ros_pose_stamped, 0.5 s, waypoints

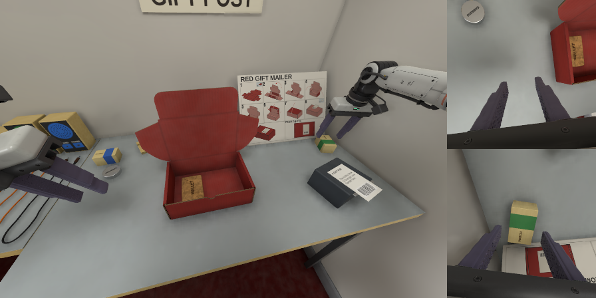R 607 -538 68, 20 -5 -98, 24 97 0, 74. L 388 255 147, 23 -22 -95, 7 -97 24, 50. Base. Head -9 40. Camera 154 -12 432, 76 -11 -64, -15 -99 0
right_pose: {position: {x: 0.6071, y: -0.5383, z: 0.0684}, orientation: {x: 0.120, y: 0.987, z: -0.012, w: 0.104}}
right_gripper: {position: 0.0736}
left_pose: {position: {x: 0.3881, y: 0.2554, z: 0.1468}, orientation: {x: 0.986, y: 0.046, z: 0.109, w: 0.117}}
left_gripper: {position: 0.0502}
base: {forward: 0.0000, left: 0.0000, turn_left: 0.000}
head: {pan: -0.149, tilt: 0.701}

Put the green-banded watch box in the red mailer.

right_pose: {position: {x: 0.6060, y: -0.5380, z: 0.0273}, orientation: {x: 0.115, y: 0.988, z: -0.014, w: 0.103}}
left_pose: {position: {x: 0.3882, y: 0.2553, z: 0.1469}, orientation: {x: 0.986, y: 0.046, z: 0.109, w: 0.117}}
base: {forward: -0.0001, left: 0.0000, turn_left: 0.000}
